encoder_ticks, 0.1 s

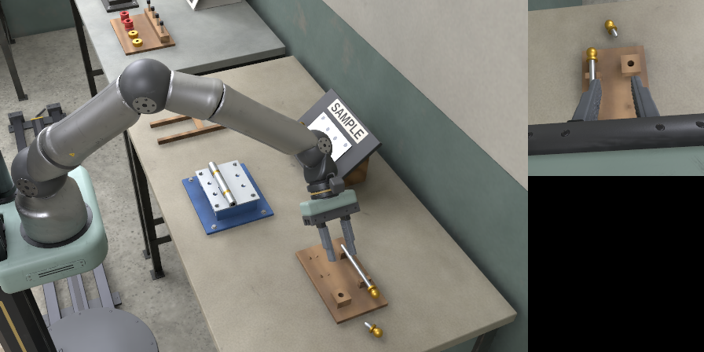R joints 35 42 18 85 113 -57 107, 584 -390 90, 1 -69 -73, -100 -2 0, 36. Torso joints 467. Base. Camera 133 -1073 1037, 28 68 -68, 93 -37 1
2450,2525,2251,3014,3328,1405,3260,36,467,0,0,2048

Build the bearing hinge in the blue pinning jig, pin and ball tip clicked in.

2467,2593,2249,2892,3338,1402,3185,36,467,0,0,2048
